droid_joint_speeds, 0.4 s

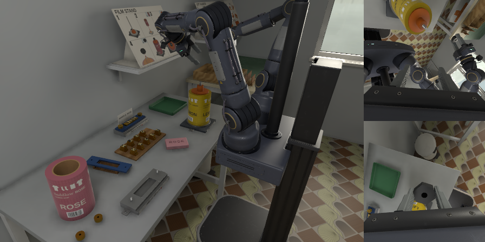R joints 42 -6 32 117 -25 50 -115, 374 -332 272, 25 -10 -96, -88 -44 -18, 44. L joints -24 21 -2 84 28 89 35, 370 -9 415, -37 -63 -69, 33 -78 53, 63. Torso joints 542. Base. Camera -169 988 689, 46 -75 -48, -85 -53 2

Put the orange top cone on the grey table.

[0.00, 0.00, 0.00, 0.00, 0.00, 0.00, 0.00, 0.69, -0.19, 0.03, 0.08, 0.04, -0.41, -0.22, -0.31, 0.42, 0.000, 0.000, 0.000, 0.000]
